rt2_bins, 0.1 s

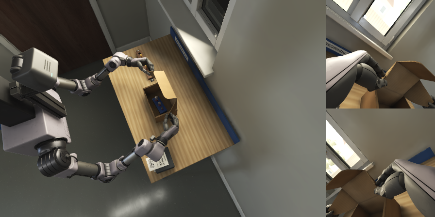R 591 -158 986, 27 94 -20, 96 -24 13, 5, tips 16 35 126, 21 56 125, 5 54 124, -11 48 121, -29 50 110. L 593 146 986, 26 -94 -20, -96 -24 -14, 5, tips 16 -33 126, 21 -54 126, 5 -53 125, -11 -46 121, -28 -48 110. Base. Camera 456 -486 2026, 11 34 -93, 93 -38 -3

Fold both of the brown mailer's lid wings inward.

0 124 131 127 128 128 128 240 128 126 128 128 129 128 128 129 128 128 128 128 128 128 128 124 125 128 128 128 128 238 128 130 128 128 127 128 128 127 128 128 128 128 128 128 128 128 128 128
